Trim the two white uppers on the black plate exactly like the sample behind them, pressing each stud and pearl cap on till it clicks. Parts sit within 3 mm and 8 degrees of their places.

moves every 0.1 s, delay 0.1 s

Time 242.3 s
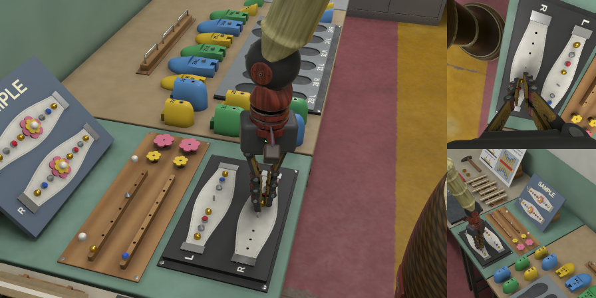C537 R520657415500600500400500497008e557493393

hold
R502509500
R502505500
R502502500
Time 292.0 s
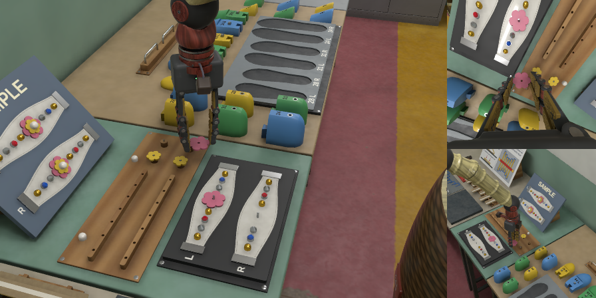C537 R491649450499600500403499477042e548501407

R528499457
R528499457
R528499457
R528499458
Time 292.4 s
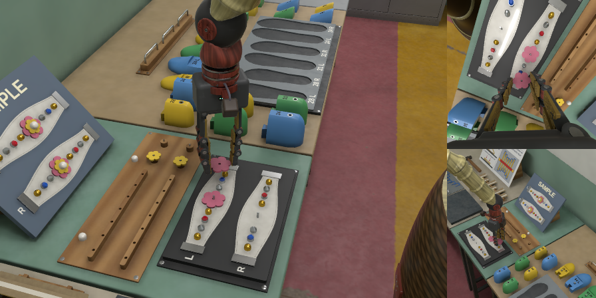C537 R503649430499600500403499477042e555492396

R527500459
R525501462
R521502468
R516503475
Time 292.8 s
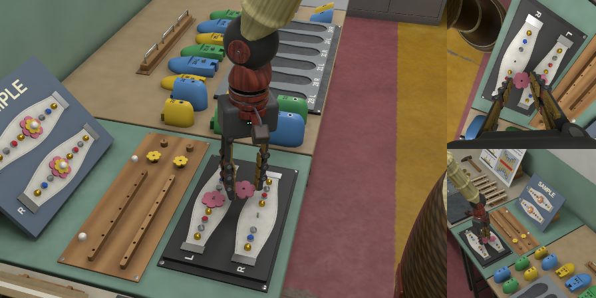C537 R513650413499600500403500477042e559488388

R511503484
R507502490
hold
R503499499
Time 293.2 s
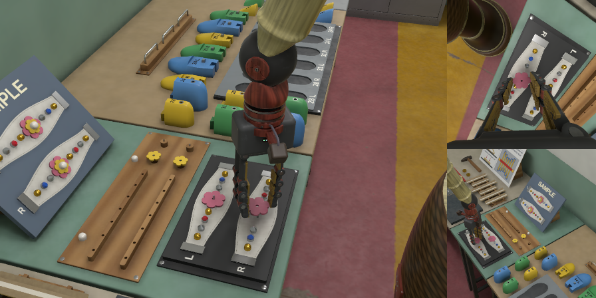C537 R517651407500600500403500477042e559488386

hold
hold
hold
hold
hold
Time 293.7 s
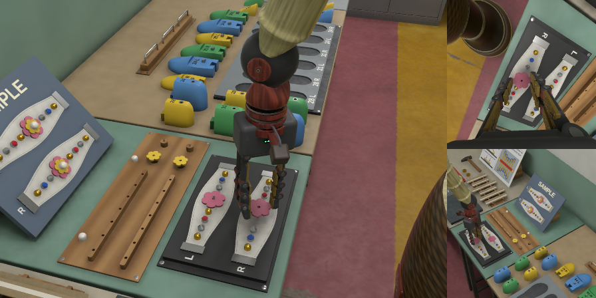C537 R517651407500600500403500477042e560487386

R501499501
hold
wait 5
R500501500
R500504500
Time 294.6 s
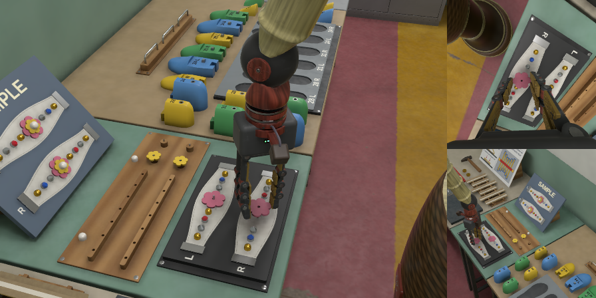C537 R517652407500600500403500477042e559488387

R500505500
R501503500
R501503500
R501504500
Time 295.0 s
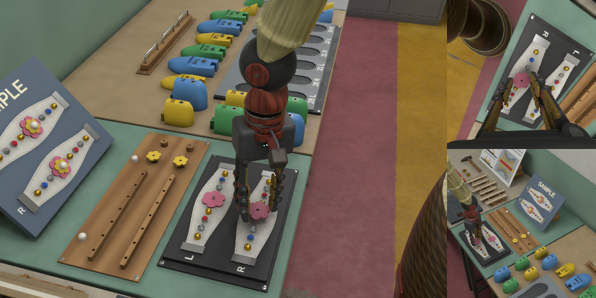C537 R517654407500600500403500477042e558489387

R501505500
R501506500
R501505500
hold
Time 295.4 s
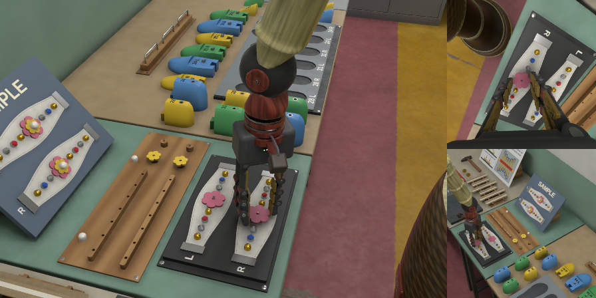C537 R517657407500600500403500477042e556491388

R501499500
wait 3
R500499500500500500510
R501499500500500500507
hold
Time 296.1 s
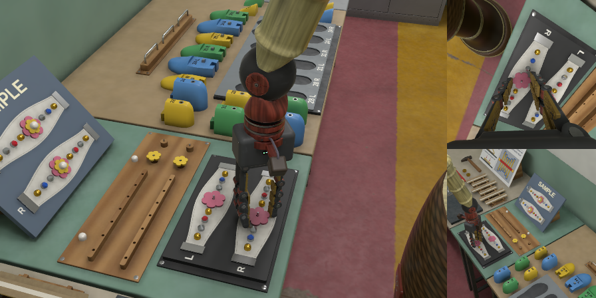C537 R517657407500600500403500477042e556492388

hold
hold
hold
R501496500
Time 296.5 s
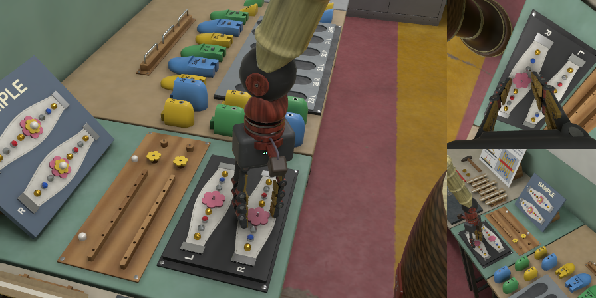C537 R517657407500600500403500477049e556492388

R501493500
R500488500
R500484500
R496483504
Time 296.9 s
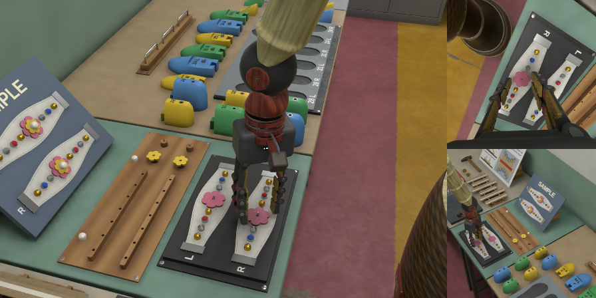C537 R517654407500600500403500477049e557490388

R490486509
R482491515500500500489
R475495521
R469498527
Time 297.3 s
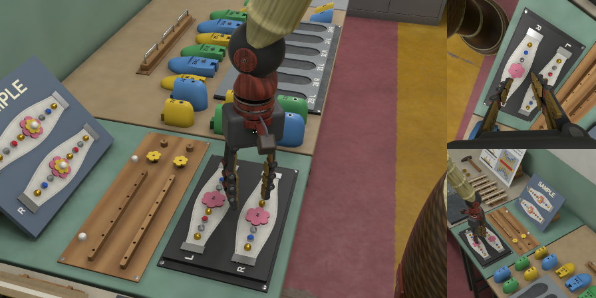C537 R512650412500600500403500477049e558488388

R463498532
R459498535
R457498536
R458498536
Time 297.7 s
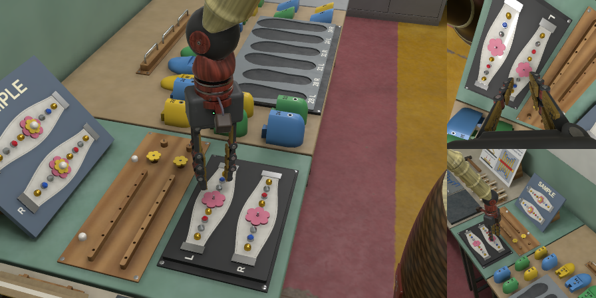C537 R493650428500600499403500477038e549496396

R458498536
R459498535
R460500533
R465502529
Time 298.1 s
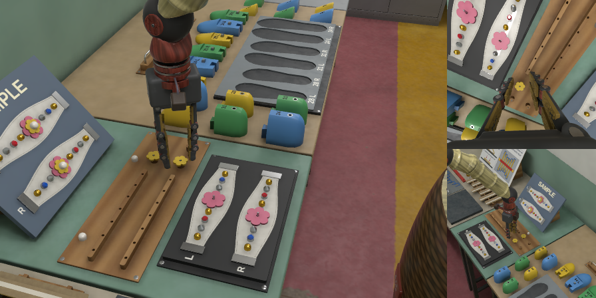C537 R476650443500600499403500477038e540506404

R472503524
R480503517
R488502510
R494501505
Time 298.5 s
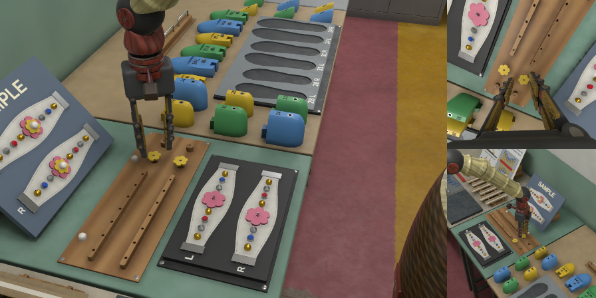C537 R466652451500600499403500477038e535513408

hold
hold
hold
hold
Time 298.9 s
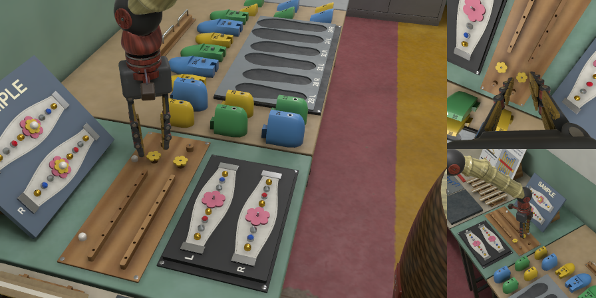C537 R466653452500600500403500477038e535514409

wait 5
R501497498
hold
hold
hold
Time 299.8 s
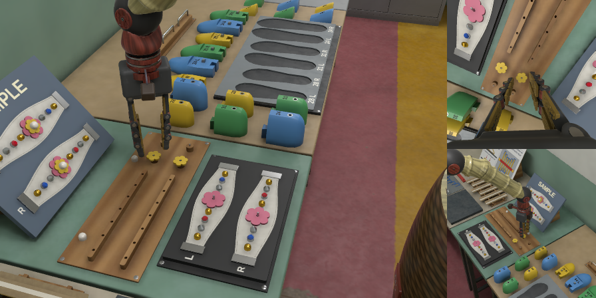C537 R466652451500600500403500477038e535514408

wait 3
R500503499
R500507499
R501509499
R501508499
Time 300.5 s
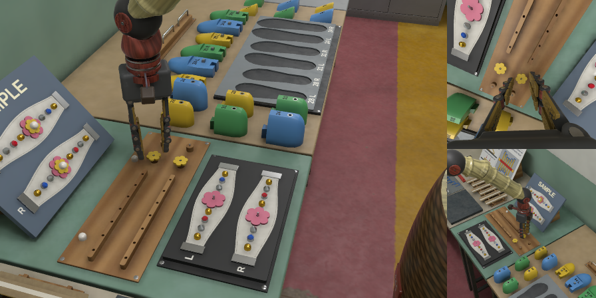C537 R465655451500600500403500477038e534515409

R501506499
R501503499
hold
hold
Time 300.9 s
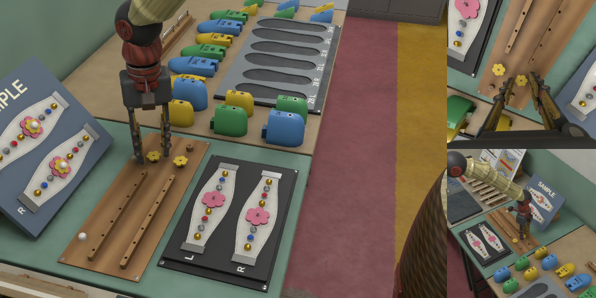C537 R465657451500600500403500477038e533517409

R501498499500500500481
hold
hold
hold
hold
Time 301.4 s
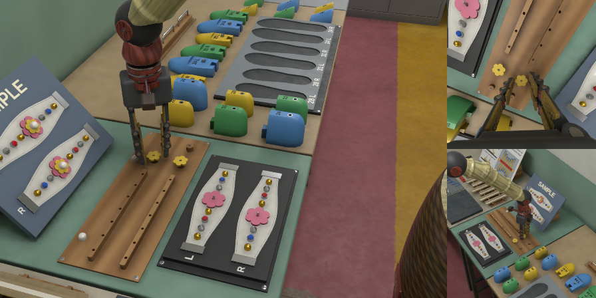C537 R465657451500600500403500477033e533517409

hold
hold
hold
hold
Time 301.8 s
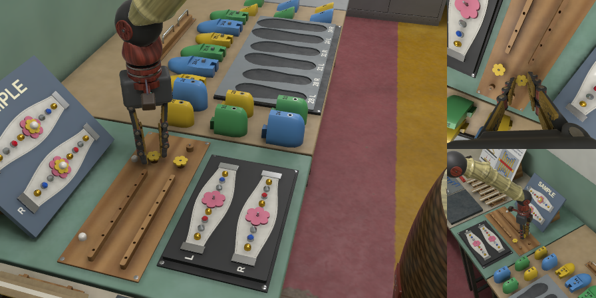C537 R465657451500600500403500477028e533517409

hold
R501494499
R501490499
R503484497
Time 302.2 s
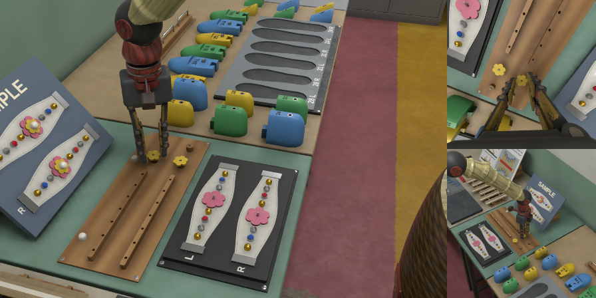C537 R465656451500600500403500477028e534516409

R506483494500502500500
R510484489500505500500
R516488484500507500500
R524493476500510500500
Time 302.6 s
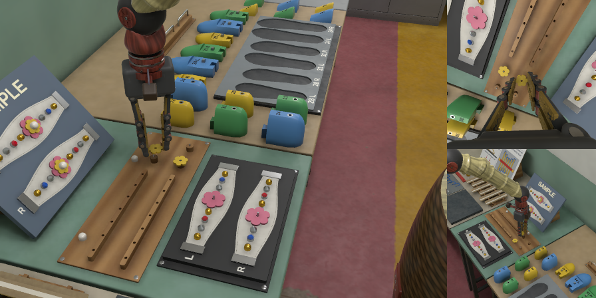C537 R468651448500600500402500481028e536511407

R529496470500513499500
R534498465500516499500
R537499462499517499500
R538500462499517500500
